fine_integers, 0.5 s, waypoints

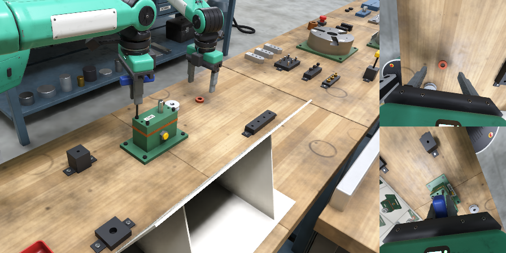R 569 105 159, 0 0 -100, -82 58 0, 17. L 604 419 67, 0 0 -100, 97 -23 0, 80. Camera 985 -468 580, -34 74 -58, 88 46 7
56913,10491,15889,-14471,27883,75,1742,60367,41865,6707,24660,19416,31,7995

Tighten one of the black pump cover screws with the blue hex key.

57006,10583,15886,1137,31372,-106,0,60380,41843,6731,24660,19406,-46,7995
